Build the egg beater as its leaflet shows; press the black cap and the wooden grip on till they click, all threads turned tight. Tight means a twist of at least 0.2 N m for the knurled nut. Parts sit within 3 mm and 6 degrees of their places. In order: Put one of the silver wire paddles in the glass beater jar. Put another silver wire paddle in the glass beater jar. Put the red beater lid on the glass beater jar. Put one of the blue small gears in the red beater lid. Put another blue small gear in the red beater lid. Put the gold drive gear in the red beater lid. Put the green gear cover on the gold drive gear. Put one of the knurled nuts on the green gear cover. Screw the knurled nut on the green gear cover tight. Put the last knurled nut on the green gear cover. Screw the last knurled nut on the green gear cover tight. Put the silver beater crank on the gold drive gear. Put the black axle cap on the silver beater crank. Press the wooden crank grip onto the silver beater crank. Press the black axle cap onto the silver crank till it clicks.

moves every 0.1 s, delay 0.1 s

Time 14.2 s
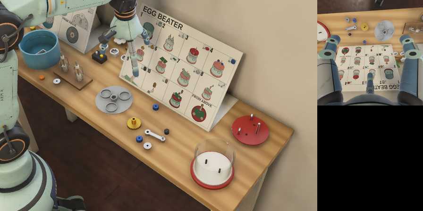C550 R481720493500600500469500595142t500418647i571541647m429541647e415648439

hold
B501499504
B503495514
B505490528
B508485541
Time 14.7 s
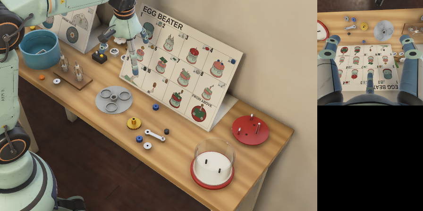C550 R480720495500600500466500594142t500418647i571541647m429541647e415648439

B510481553
B512479561
B514477568
B515475573
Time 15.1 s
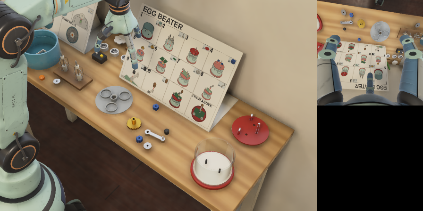C550 R475720502500600500448500585142t500418647i571541647m429541647e423648433

B514475573
B514475572
B513477566
B512480559
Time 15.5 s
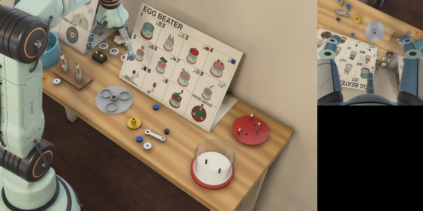C550 R469720507500600500431500572142t500418647i571541647m429541647e432648430

B510483549
B507487538
B505492526
B502496511
